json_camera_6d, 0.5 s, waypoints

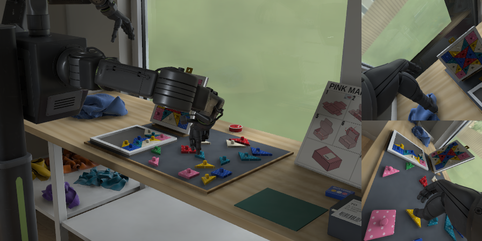R 51 92 1573, 0 95 30, -21 -29 93, 22, tips 13 22 104, 20 57 106, 5 57 106, -8 34 55, -18 33 50. L -227 -322 1928, 0 96 29, -71 21 -68, 81, tips 13 10 103, 18 -89 104, 3 -90 105, -11 -90 102, -24 -88 86. Base. Camera 624, 0 -96 -29
{"right": {"position": [0.051, 0.092, 1.573], "rotation": [-0.978, 0.059, -0.201, -0.210, -0.293, 0.933], "gripper": 0.022, "thumb": [0.013, 0.022, 0.104], "index": [0.020, 0.057, 0.106], "middle": [0.005, 0.057, 0.106], "ring": [-0.008, 0.034, 0.055], "little": [-0.018, 0.033, 0.050]}, "left": {"position": [-0.227, -0.322, 1.928], "rotation": [0.707, 0.207, -0.676, -0.707, 0.207, -0.676], "gripper": 0.081, "thumb": [0.013, 0.010, 0.103], "index": [0.018, -0.089, 0.104], "middle": [0.003, -0.090, 0.105], "ring": [-0.011, -0.090, 0.102], "little": [-0.024, -0.088, 0.086]}, "base": [0.000, 0.000, 0.000]}

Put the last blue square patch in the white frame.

{"right": {"position": [0.127, 0.122, 1.523], "rotation": [-1.000, 0.005, 0.000, -0.001, -0.296, 0.955], "gripper": 0.022, "thumb": [0.013, 0.022, 0.104], "index": [0.020, 0.057, 0.106], "middle": [0.005, 0.057, 0.105], "ring": [-0.008, 0.034, 0.055], "little": [-0.018, 0.033, 0.050]}, "left": {"position": [-0.227, -0.322, 1.928], "rotation": [0.707, 0.208, -0.676, -0.707, 0.208, -0.676], "gripper": 0.081, "thumb": [0.013, 0.010, 0.103], "index": [0.018, -0.089, 0.104], "middle": [0.003, -0.090, 0.105], "ring": [-0.011, -0.090, 0.102], "little": [-0.024, -0.088, 0.086]}, "base": [0.000, 0.000, 0.000]}
